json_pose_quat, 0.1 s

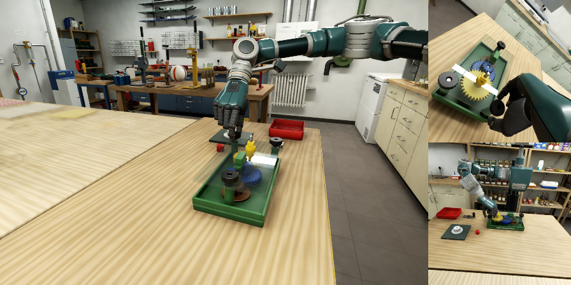R 544 -210 90, 0 0 -100, 4 100 0, 23, tips 16 20 125, 15 73 125, 7 44 74, -10 40 66, -21 39 59. Base. Camera 383 331 290, 35 -86 -37, -93 -38 -1
{"arm": {"position": [0.544, -0.210, 0.090], "rotation": [0.002, -0.019, -1.000, 0.001], "gripper": 0.023, "thumb": [0.016, 0.020, 0.125], "index": [0.015, 0.073, 0.125], "middle": [0.007, 0.044, 0.074], "ring": [-0.010, 0.040, 0.066], "little": [-0.021, 0.039, 0.059]}, "base": [0.000, 0.000, 0.000]}

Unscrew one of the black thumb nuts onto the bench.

{"arm": {"position": [0.544, -0.209, 0.091], "rotation": [-0.002, -0.235, -0.972, 0.000], "thumb": [0.015, 0.021, 0.125], "ring": [-0.010, 0.040, 0.065]}, "base": [0.000, 0.000, 0.001]}
